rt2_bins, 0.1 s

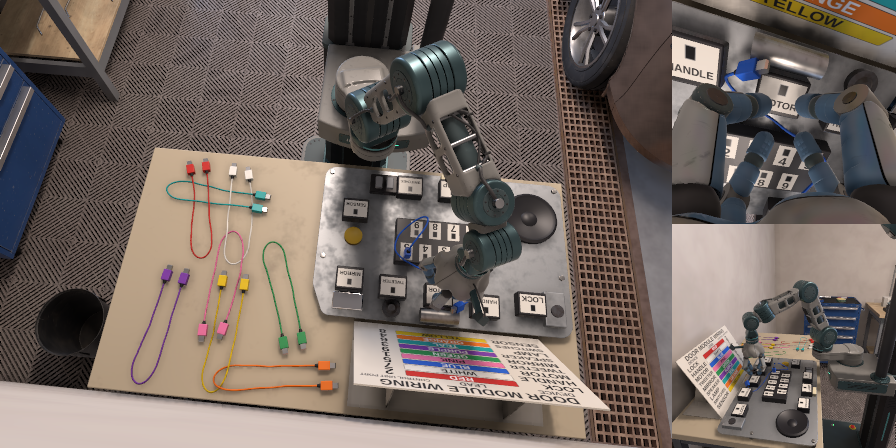R 555 220 105, 1 -7 -100, -47 -88 6, 38, tips 0 -29 157, 28 0 157, 0 28 157, -28 0 158. Base. Camera 830 6 1074, -38 -3 -93, -11 99 1

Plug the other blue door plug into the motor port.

0 130 129 130 127 126 155 193 128 128 128 128 128 128 128 128 128 128 128 128 128 128 128
